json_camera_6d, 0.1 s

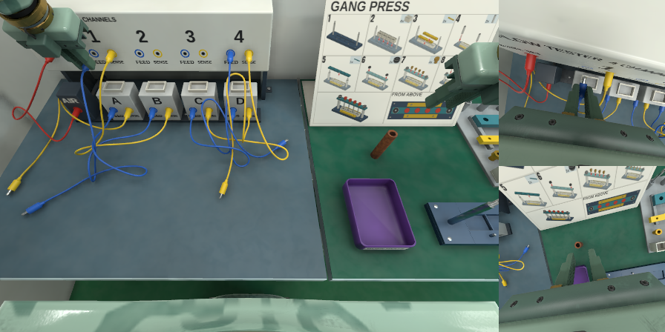R 340 -115 414, 0 18 98, 100 0 0, 26. L -359 -225 514, 0 20 98, 100 1 0, 12. Base. Head 0 59. Camera 508, 0 -51 -86
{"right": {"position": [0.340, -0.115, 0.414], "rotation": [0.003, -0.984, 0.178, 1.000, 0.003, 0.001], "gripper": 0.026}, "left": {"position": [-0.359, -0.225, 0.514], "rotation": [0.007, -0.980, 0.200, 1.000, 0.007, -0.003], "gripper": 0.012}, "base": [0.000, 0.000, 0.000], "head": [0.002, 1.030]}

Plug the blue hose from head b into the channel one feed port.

{"right": {"position": [0.340, -0.115, 0.414], "rotation": [0.003, -0.984, 0.179, 1.000, 0.003, 0.002], "gripper": 0.026}, "left": {"position": [-0.360, -0.234, 0.518], "rotation": [0.007, -0.980, 0.200, 1.000, 0.007, -0.002], "gripper": 0.000}, "base": [0.000, 0.000, 0.000], "head": [0.002, 1.029]}
